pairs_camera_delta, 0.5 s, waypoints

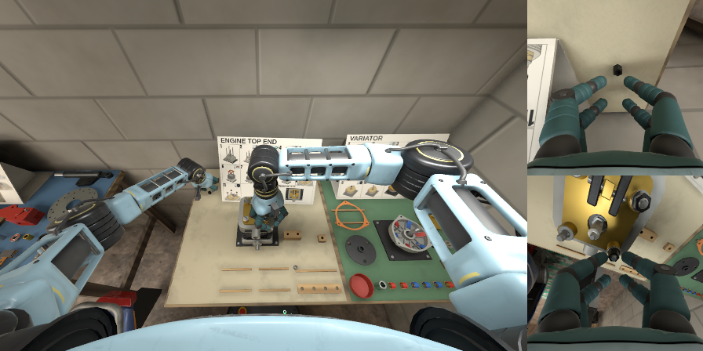R 17 137 535, 7 73 68, 90 -34 27, 17, tips 18 -17 131, 19 16 131, -19 14 130, -19 -14 130. L -256 49 829, 2 32 95, -100 -5 3, 22, tips 19 19 131, 19 -19 131, -19 -19 131, -19 19 131. Base. Head 0 52. Camera 1527, 0 -62 -79

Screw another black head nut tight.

R: position x=+9 y=-14 z=+11 rotation rx=+0.4 ry=-44.9 rz=-57.2 grip=-9 thumb thumb_x=+1 thumb_y=+5 thumb_z=+0 index index_x=+0 index_y=-4 index_z=+0 middle middle_x=+0 middle_y=-1 middle_z=+1 ring ring_x=+0 ring_y=+1 ring_z=+1 | L: position x=+0 y=+0 z=+0 grip=+1 index index_x=+0 index_y=+0 index_z=+0 middle middle_x=+0 middle_y=+0 middle_z=+0 ring ring_x=+0 ring_y=+0 ring_z=+0 | base forward=+0 left=+0 turn_left=+0.0
